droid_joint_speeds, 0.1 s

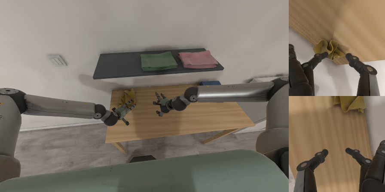R joints 82 56 -112 126 -36 -34 147, 486 -146 152, 44 30 -85, 90 -16 41, 45, tips 0 -32 145, 23 103 129, 0 30 147, -23 103 129. L joints 81 38 -125 117 -24 -55 86, 511 115 95, 61 -14 -78, -40 79 -46, 45, tips 0 32 145, 23 -102 130, 0 -30 147, -23 -101 131. Torso joints 826. Base. Head -6 52. Camera 130 -9 765, 61 -6 -79, -10 -99 0

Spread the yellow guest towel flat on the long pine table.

[0.00, 0.00, 0.00, 0.00, 0.00, 0.01, 0.00, 0.65, 0.000, 0.000, 0.000, 0.000, 0.000, 0.000, 0.000, 0.000, 0.000, 0.000, 0.000, 0.000, 0.04, -0.25, -0.25, -0.15, 0.29, -0.14, -0.61, 0.65, 0.000, 0.000, 0.000, 0.000, 0.000, 0.000, 0.000, 0.000, 0.000, 0.000, 0.000, 0.000, -0.001, 0.000, 0.000, 0.00, 0.00, 0.00]
